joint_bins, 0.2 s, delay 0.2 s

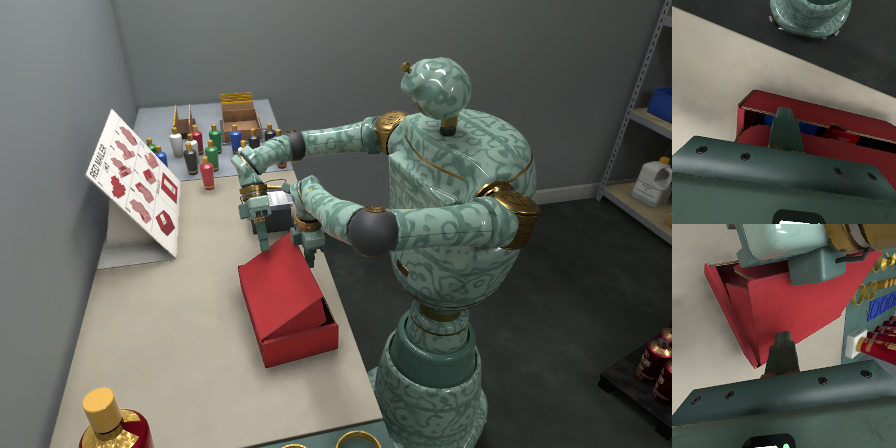R joints 77 40 -63 100 122 -90 84, 502 -92 150, 4 58 -81, 4 81 58, 0. L joints 106 3 -104 96 124 -87 114, 396 -60 90, 0 -4 -100, 5 100 -4, 0. Torso joints 335. Base. Camera 731 879 875, -33 -76 -56, -92 39 1

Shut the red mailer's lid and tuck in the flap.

121 130 127 133 121 134 127 0 128 128 128 128 128 128 128 0 128 128 128 128
